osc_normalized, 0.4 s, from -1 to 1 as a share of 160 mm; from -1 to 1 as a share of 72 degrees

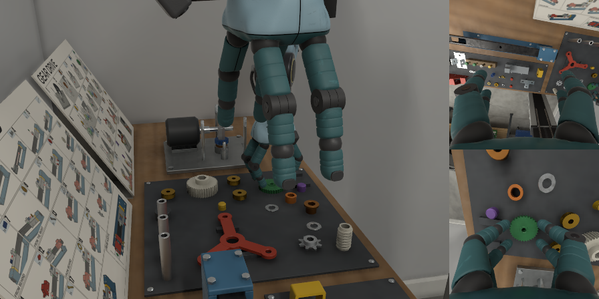R 294 -264 885, 0 -1 -100, 100 3 0, 41, tips 19 -29 131, 19 28 131, -19 28 131, -19 -28 131. L 489 163 1156, 0 0 -100, 0 -100 0, 112, tips 19 66 131, 19 -66 131, -19 -66 131, -19 66 131. Base. Camera 627 473 1286, -28 -88 -39, -95 31 -2

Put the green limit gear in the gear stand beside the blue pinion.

[-0.002, -0.001, -0.034, 0.000, 0.000, 0.000, 0.25, 0.000, 0.000, 0.000, 0.000, 0.000, 0.000, 0.000, 0.000, 0.000, 0.000, 0.000, 0.000, 0.000, 0.000, 0.000, 0.000, 0.000, 0.000, -1.00, 0.000, 0.000, 0.000, 0.000, 0.000, 0.000, 0.000, 0.000, 0.000, 0.000, 0.000, 0.000, 0.000, 0.000, 0.000]
